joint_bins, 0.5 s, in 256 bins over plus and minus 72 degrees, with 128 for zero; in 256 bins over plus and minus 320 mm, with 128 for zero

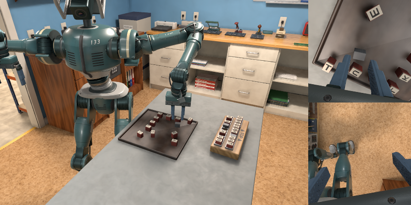R joints 110 85 -84 138 -69 106 -124, 271 -310 1076, 0 0 -100, 0 -100 0, 110. L joints 42 109 -62 125 -89 68 14, 266 458 921, -1 1 -100, -9 -100 -1, 32. Torso joints 402. Base. Camera 1123 431 1488, -86 -8 -50, -9 100 -1

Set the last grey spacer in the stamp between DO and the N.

128 128 128 128 128 128 128 255 126 126 125 127 124 124 130 74 128 128 128 128
